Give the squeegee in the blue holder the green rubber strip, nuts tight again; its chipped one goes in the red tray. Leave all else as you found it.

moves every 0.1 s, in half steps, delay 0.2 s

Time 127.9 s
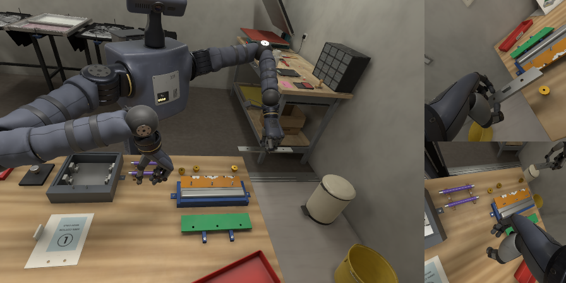C537 R471624358466589469565546560030t515525624i524569625m506570625r490540565l479539559e397584331 L577635422502599484486516598013t517473607i518434608m507455563r490458556l478459551e571565527

R554516554485468513500 L543496530
R553514555485468510500 L527498518
R551516554486468509500l500500499e616498514 L512500508
R551516554485468508500e612478521
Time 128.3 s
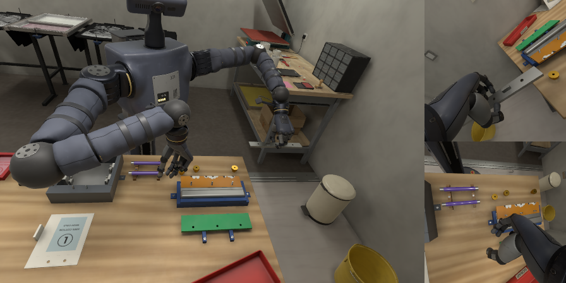C537 R484627371468580449543560568035t515522624i524572625m506572625r490540566l479539560e431587328 L589634430502599485487515598013t517473607i518434608m507455563r490458556l478459551e567572536

R551516554483468506500e613468529
R550516555483466506500e610462538 Le500506500
R550514555483468506500e605470547
R551512554483468503500e596468552
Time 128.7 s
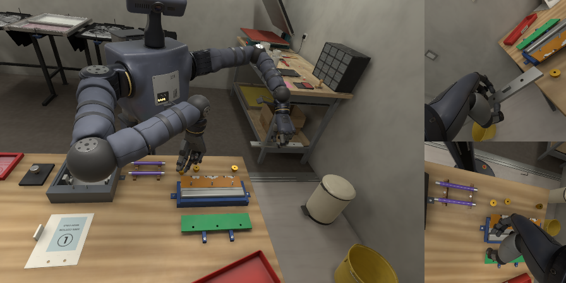C537 R495631381478571433522570568035t515522624i524572625m506572625r490540566l478539559e456581334 L589635431502599485487515598013t517473607i518434608m507455563r490458556l478459551e567573537

R550518552482468502500e591468558
R550516552482468502500e585472564
R550516552482468502500e578484569
R548520551482468499500
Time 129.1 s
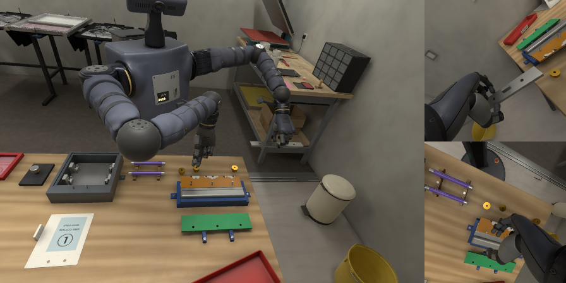C537 R507633392493561421505580560035t515522624i524572625m506572625r490540566l478539559e476574347 L589634430502599485487515598013t517473607i518434608m507455563r490458556l478459551e567571536

R547524550483470498500
R539536543489476497500e545528554
R526552528e525564532 Le500498500
R515556514e506580511
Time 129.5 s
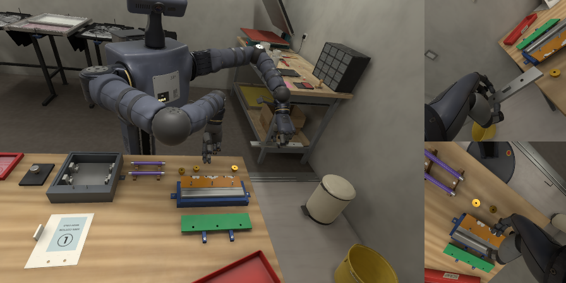C537 R518638402510550414494586550035t515522624i524572625m506572625r490540566l478539559e489576361 L589634431502599485487515598013t517473607i518434608m507455563r490458556l478459551e567572536

R504550504e496576504
R500536500500500500500e493552499
Re496522499
hold
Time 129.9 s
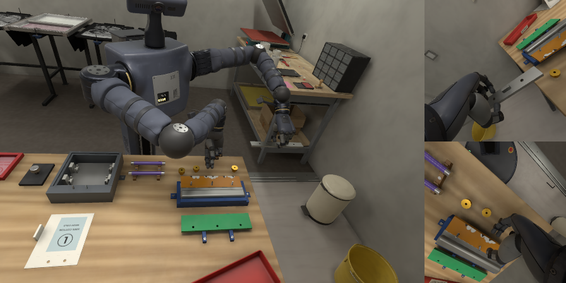C537 R519648404511550414493586550035t515522624i524572625m506572625r490540566l478539559e489591362 L589634430502599485487515598013t517473607i518434608m507455563r490458556l478459551e567572536

R499500501
hold
hold
hold
L499500499
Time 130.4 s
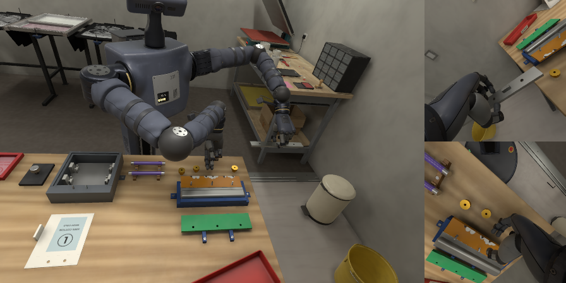C537 R519648404511550414493587550035t515522624i524572625m506572625r490540566l478539559e489591363 L589634430502599485487515598013t517473607i518434608m507455563r490458556l478459551e567572536

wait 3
R500516492t500504500i500496500m500496500
R501528484
R501534479i500496500m500496500
R501534479t500503500i500496500m500496500
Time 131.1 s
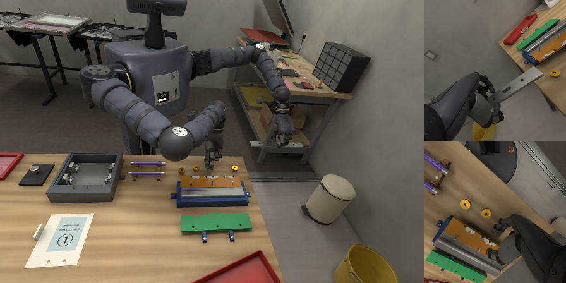C537 R520650403511550414493587550031t515524624i524570625m506570625r490540566l478539559e488592362 L589634430502599485487515598013t517473607i518434608m507455563r490458556l478459551e567572536

R502526474t500503500
R503518470t500499500i500501500m500501500
R503510467t500506499i500497499m500497499r500500499
R503504470499500499500t500502500i500497500m500497500r500500499
